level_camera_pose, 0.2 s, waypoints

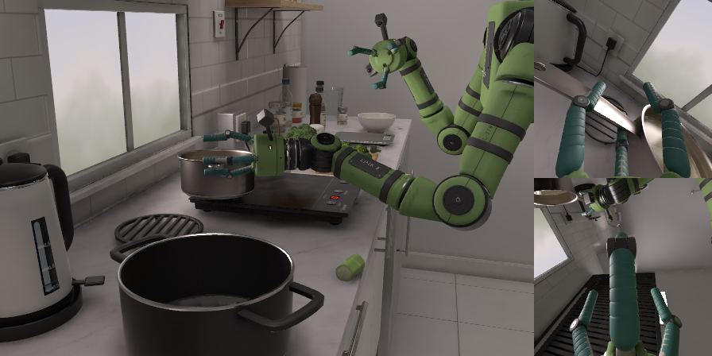R 247 89 1333, -52 7 -85, 82 35 -46, 102. L -115 251 1046, -100 2 -9, -6 -84 55, 65. Camera 422, 0 27 96, 100 0 0
R562522583448507415582535454102 L471563511400502491494416555065

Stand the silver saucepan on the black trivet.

R563522583449507415582535454102 L463561504400502497497413550061
